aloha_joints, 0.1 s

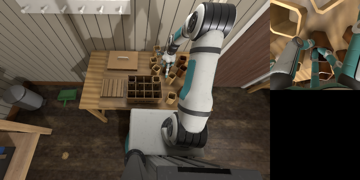R joints 5 45 100 0 36 71, 604 -41 111, 0 0 -100, 24 -97 0, 13, tips 0 -15 146, 112 -36 129, 8 12 146, -8 12 146, -113 -37 129. Torso joints 759. Base. Camera 4 189 903, 42 2 -91, 4 -100 0
[0.079, 0.781, 1.737, 0.007, 0.623, 1.240, 0.09, 0.000, -0.015, 0.146, 0.112, -0.036, 0.129, 0.008, 0.012, 0.146, -0.008, 0.012, 0.146, -0.113, -0.037, 0.129, 0.759, 0.000, 0.000, 0.000]

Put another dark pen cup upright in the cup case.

[0.078, 0.776, 1.739, 0.007, 0.625, 1.242, 0.00, 0.000, 0.000, 0.137, 0.106, -0.034, 0.134, 0.001, 0.002, 0.138, -0.001, 0.001, 0.138, -0.106, -0.035, 0.135, 0.759, 0.000, 0.000, 0.000]
